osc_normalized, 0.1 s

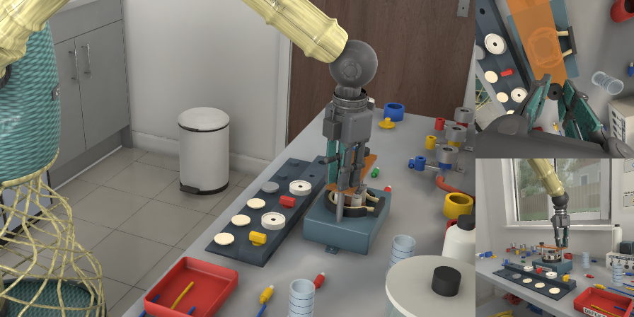R 870 -368 159, 1 0 -100, 55 -84 0, 24. Camera 680 -1482 747, -1 90 -45, 100 2 1

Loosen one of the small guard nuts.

[0.000, 0.000, 0.000, -0.003, -0.001, 0.282, 0.70]
